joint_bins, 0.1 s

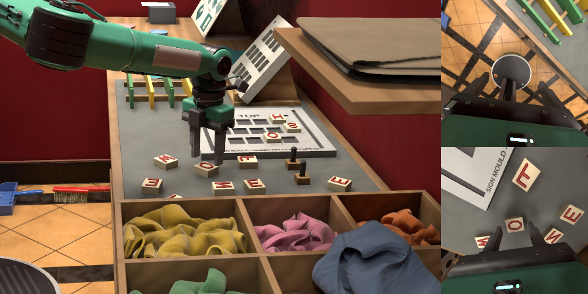R joints 75 86 -91 104 -95 74 -1, 464 -556 51, 1 0 -100, 33 -94 1, 56. L joints 102 33 -79 132 109 -95 111, 359 83 284, 0 0 -100, 17 -99 0, 110. Torso joints 613. Base. Camera -250 -1805 636, 48 80 -37, 87 -50 4

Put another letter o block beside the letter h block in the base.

126 127 127 127 127 125 127 129 128 128 128 128 128 128 128 255 128 128 128 128
